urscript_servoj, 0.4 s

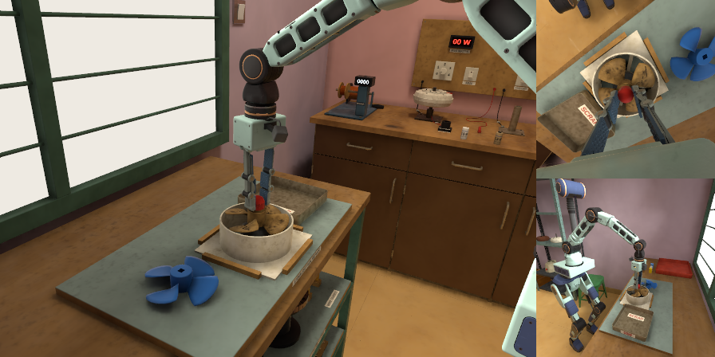R joints -4 43 5 81 -4 56 15, 604 71 138, 0 0 -100, 10 99 0, 30. Torso joints 348. Base. Camera 93 664 510, 58 -71 -39, -76 -65 4
servoj([-0.0667, 0.7476, 0.0872, 1.4148, -0.0711, 0.9848, 0.2702])
rq_move(199)
set_torso([0.348])
set_base([0.000, 0.000, 0.0000])

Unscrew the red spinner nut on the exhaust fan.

servoj([0.0584, 0.7597, 0.2803, 1.4213, -0.2291, 0.9869, -0.4832])
rq_move(213)
